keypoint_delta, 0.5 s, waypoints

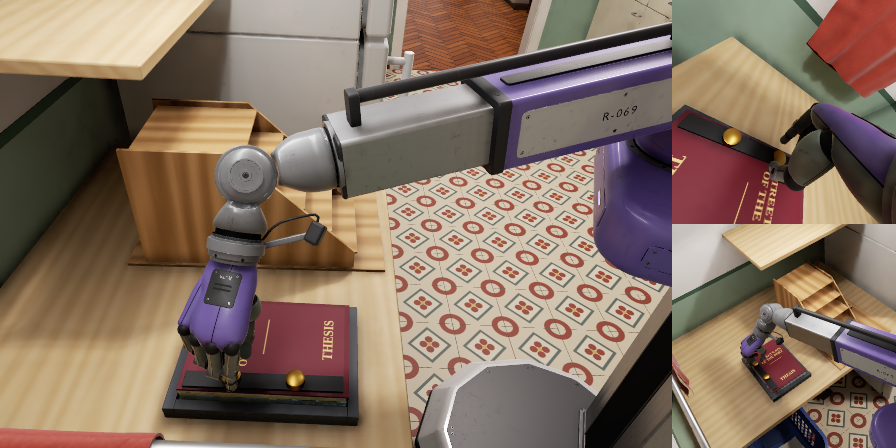R -97 500 351, 0 100 0, -21 0 -98, 14, tips 15 25 122, 15 71 123, 7 36 86, -8 31 78, -19 32 70. Base. Camera 576, 3 62 79, 100 -4 0

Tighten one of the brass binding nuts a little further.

R566509500486500493516500502t500500500i500501500m499500500r500500500l501500500 B500500500
